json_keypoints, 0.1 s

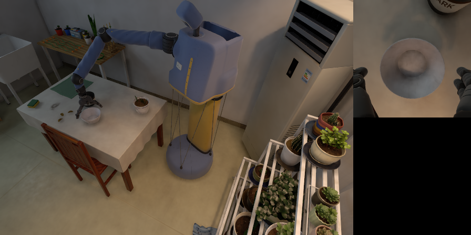R 743 -600 832, 1 0 -100, -100 -6 -1, 152, tips 0 -113 162, 15 111 164, -15 111 164. Base. Camera 1033 899 2140, -47 -52 -72, -75 66 2
{"arm": {"points": [741.5, -600.5, 952.4, 828.5, -595.0, 833.2, 656.5, -605.0, 831.6], "thumb": [0.0, -113.2, 161.8], "index": [15.2, 111.4, 163.6], "middle": [-15.2, 111.2, 163.7]}, "base": [0.0, 0.0, 0.000]}

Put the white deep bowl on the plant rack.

{"arm": {"points": [740.8, -599.2, 934.3, 828.1, -593.6, 815.3, 656.2, -603.7, 813.3], "thumb": [0.0, -113.3, 162.1], "index": [15.2, 111.5, 163.5], "middle": [-15.2, 111.3, 163.6]}}
